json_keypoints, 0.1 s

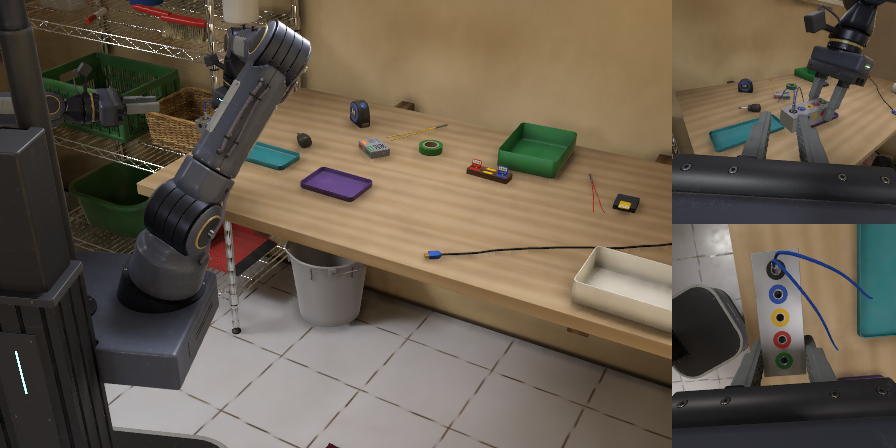R 509 -170 938, 11 22 -97, 91 -42 1, 40. L 499 7 1000, 50 -86 -9, -86 -50 -2, 28. Base. Camera -1183 -670 1706, 85 13 -50, 15 -99 -1
{"right": {"points": [496.3, -196.6, 1054.3, 482.0, -157.3, 937.9, 536.5, -182.2, 938.2]}, "left": {"points": [439.0, 110.0, 1011.7, 478.8, -5.1, 999.9, 519.9, 18.8, 1000.8]}, "base": [0.0, 0.0, 0.000]}

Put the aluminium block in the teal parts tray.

{"right": {"points": [496.6, -196.5, 1055.0, 500.5, -164.9, 938.9, 519.2, -173.4, 939.0]}, "left": {"points": [439.6, 110.4, 1011.5, 479.4, -4.7, 999.7, 520.5, 19.2, 1000.6]}, "base": [40.2, 19.5, 0.011]}
